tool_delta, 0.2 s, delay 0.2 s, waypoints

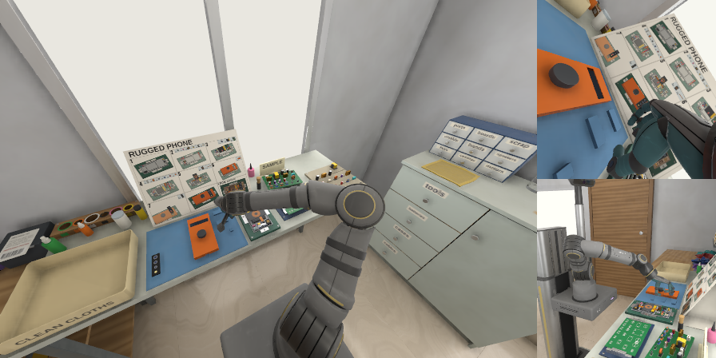R -169 548 468, 4 96 26, -74 -15 65, 23, tips 14 15 90, 14 64 91, 5 37 62. Base. Camera 1440, 0 63 78, 100 0 0

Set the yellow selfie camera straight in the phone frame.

R483498504495499475501t500500500i500500500m500500500 B500500501
